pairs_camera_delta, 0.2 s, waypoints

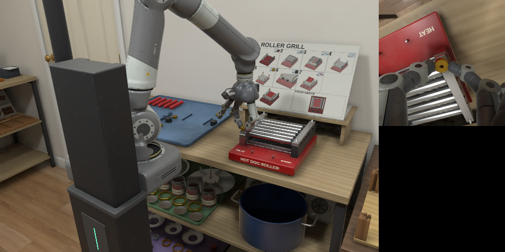R 209 -4 1261, 5 92 39, -50 -31 81, 20, tips 0 -23 175, 30 119 162, 0 20 177, -30 118 162. Base. Camera 620, -5 -92 -39

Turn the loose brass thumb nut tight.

position x=-1 y=-1 z=+0 rotation rx=+1.1 ry=+22.1 rz=+9.4 grip=-14 thumb thumb_x=+0 thumb_y=+16 thumb_z=-6 index index_x=+0 index_y=-8 index_z=+6 middle middle_x=+0 middle_y=-23 middle_z=-10 ring ring_x=+0 ring_y=-8 ring_z=+6 | base forward=+0 left=+0 turn_left=+0.0
